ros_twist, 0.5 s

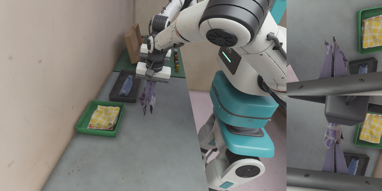R 435 -51 227, 8 4 -100, 100 0 8, 2. L 434 43 193, 9 -14 -99, 100 -1 9, 4. Base. Camera 408 623 624, 7 -81 -58, -99 -12 4

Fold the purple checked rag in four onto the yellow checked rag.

right_twist: {linear: {x: 0.190, y: 0.024, z: 0.039}, angular: {x: 0.02, y: -0.34, z: -0.02}}
right_gripper: {position: 0.004}
left_twist: {linear: {x: 0.197, y: 0.026, z: 0.041}, angular: {x: 0.00, y: -0.34, z: 0.01}}
left_gripper: {position: 0.000}
cmd_vel: {linear: {x: 0.000, y: 0.000}, angular: {z: 0.000}}
